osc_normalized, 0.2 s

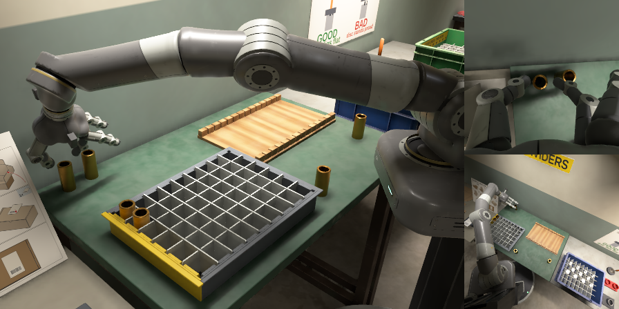R 895 -67 950, 27 -40 -87, -71 -70 10, 44, tips 0 -34 176, 30 124 157, 0 33 178, -30 124 157. Base. Camera 433 822 1501, 5 -86 -51, -100 -7 2

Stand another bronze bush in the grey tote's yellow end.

[-0.002, 0.005, -0.101, 0.000, 0.000, 0.000, 0.54, 0.000, 0.014, 0.000, 0.000, 0.000, 0.000, 0.000, -0.018, 0.000, 0.000, 0.000, 0.000, 0.000, 0.000, 0.000]
